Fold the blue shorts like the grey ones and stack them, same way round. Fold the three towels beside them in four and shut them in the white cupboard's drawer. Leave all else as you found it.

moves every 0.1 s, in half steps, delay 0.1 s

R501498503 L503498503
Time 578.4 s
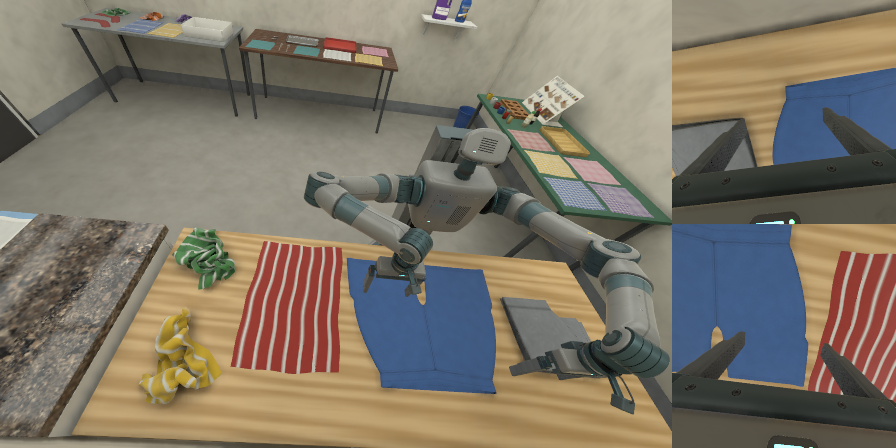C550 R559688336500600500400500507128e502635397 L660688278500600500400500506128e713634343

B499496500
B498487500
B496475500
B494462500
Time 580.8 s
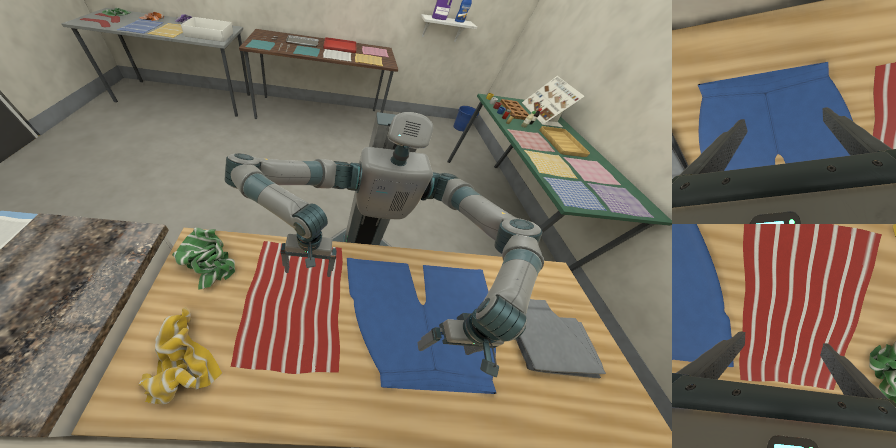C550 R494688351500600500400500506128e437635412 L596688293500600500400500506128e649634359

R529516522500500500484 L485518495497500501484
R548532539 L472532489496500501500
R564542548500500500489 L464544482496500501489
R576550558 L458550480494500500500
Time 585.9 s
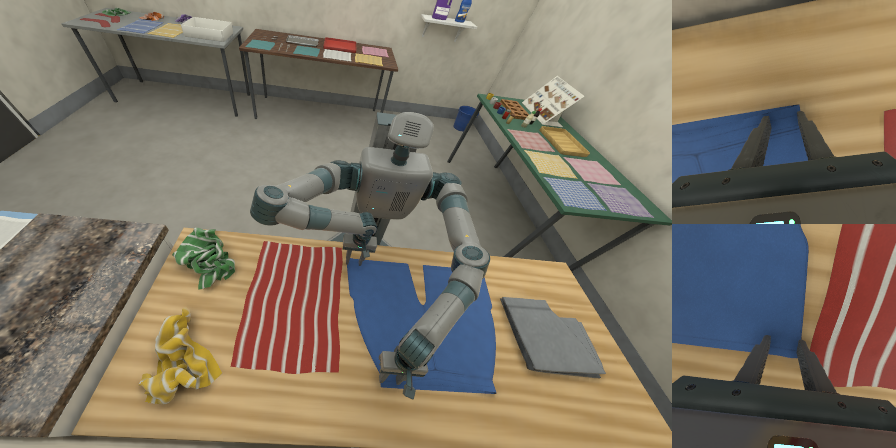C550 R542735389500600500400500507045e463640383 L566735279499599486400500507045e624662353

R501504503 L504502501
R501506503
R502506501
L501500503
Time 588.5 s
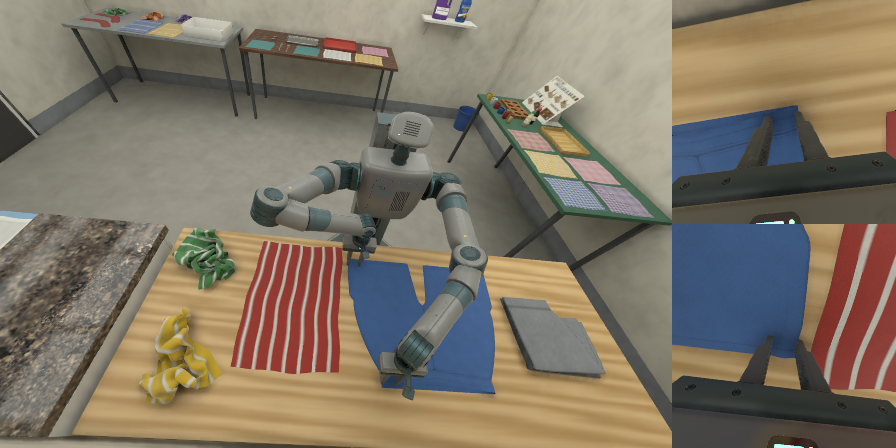C550 R542737389501600500400501507037e463642382 L567736279500599486400501507037e623663353

R501502503499500502495 L501504503499500502495
hold
hold
R499504502
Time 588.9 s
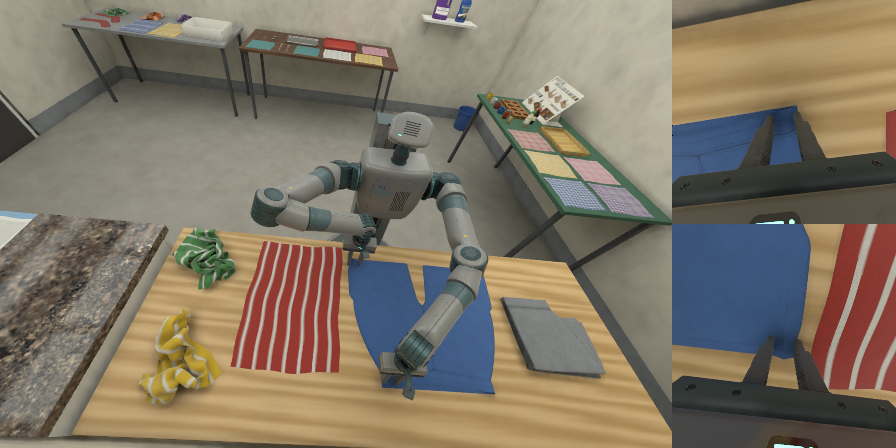C550 R543737389500600500400500507032e463642382 L567736279499599486400500507033e623663353

R499504502502500501493 L501504503500500500493
hold
hold
hold
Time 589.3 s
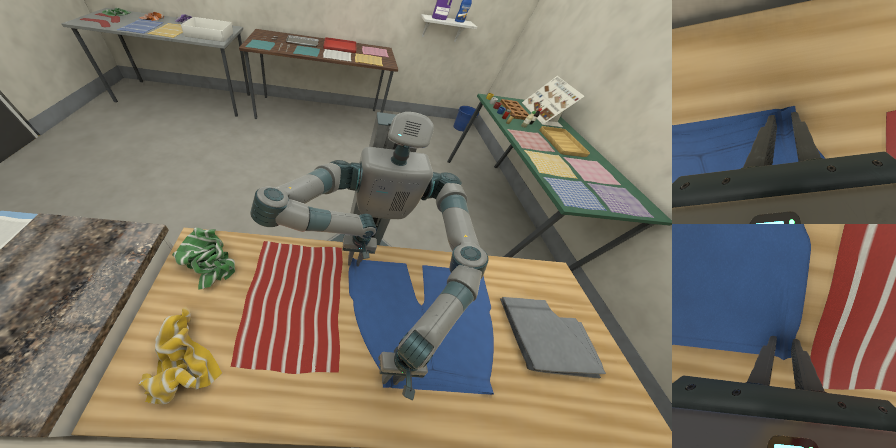C550 R543737389500600500400500507026e463642382 L567736279499599486400500507026e623663353

R499502502499500502494 L501506503500500500494
hold
L501504503
R499504502
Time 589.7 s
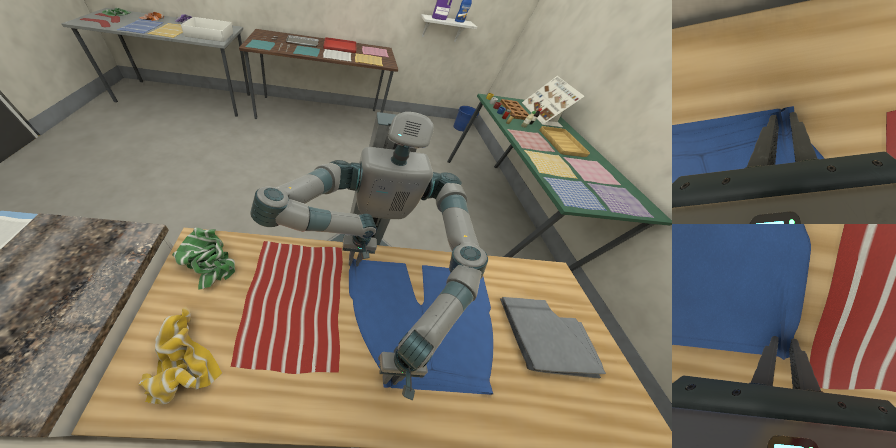C550 R543737389500600500400500507020e463642382 L567736279500599486400501507020e623663353

R499504502500500500493 L502504501499500502493
hold
hold
hold
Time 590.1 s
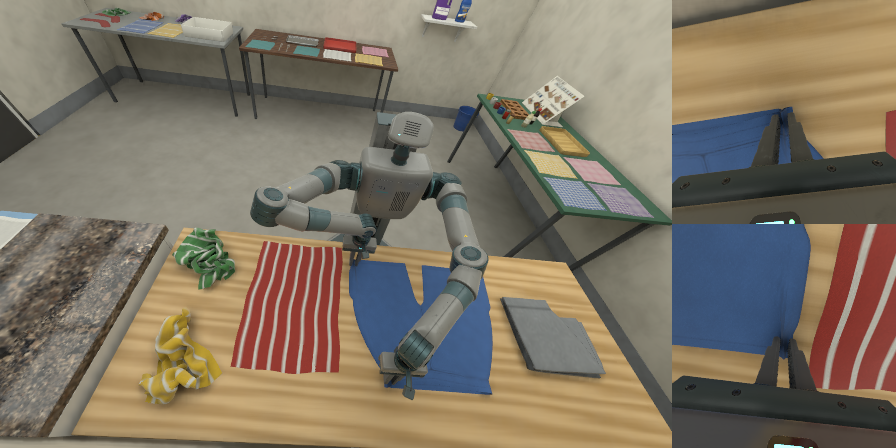C550 R542737389501600500400501507014e462642382 L567736279499599486400500507014e623663353

R501504504501498503495 L502504501500500500495
hold
hold
hold
